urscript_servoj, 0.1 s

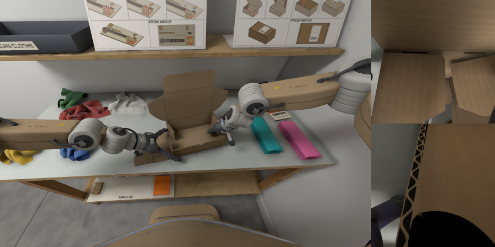R joints 98 24 -116 103 -55 -23 64, 477 -172 808, 42 9 -90, -20 98 0, 4, tips 0 -14 130, 0 6 129. L joints 82 38 -111 113 -16 -17 -11, 402 39 830, 30 -70 -64, 92 38 2, 126, tips 0 84 141, 0 -82 142. Torso joints 442. Base. Head -3 49. Camera 105 -3 1308, 66 -3 -75, -5 -100 0
servoj([1.7115, 0.4239, -2.0236, 1.7996, -0.9573, -0.4095, 1.1109]) # right
rq_move(247) # right
set_thumb([0.000, -0.014, 0.130]) # right
set_index([0.000, 0.006, 0.129]) # right
servoj([1.4340, 0.6565, -1.9294, 1.9804, -0.2764, -0.2904, -0.1880]) # left
rq_move(0) # left
set_thumb([0.000, 0.084, 0.141]) # left
set_index([0.000, -0.082, 0.142]) # left
set_torso([0.442])
set_base([0.000, 0.000, 0.0000])
set_head([-0.0508, 0.8516])

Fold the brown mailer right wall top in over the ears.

servoj([1.7101, 0.4115, -2.0206, 1.7948, -0.9566, -0.4105, 1.1181]) # right
rq_move(255) # right
set_thumb([0.000, 0.001, 0.121]) # right
set_index([0.000, -0.009, 0.118]) # right
servoj([1.4363, 0.6386, -1.9301, 1.9507, -0.2838, -0.2279, -0.1996]) # left
set_thumb([0.000, 0.060, 0.149]) # left
set_index([0.000, -0.083, 0.142]) # left
set_base([0.000, 0.000, 0.0001])
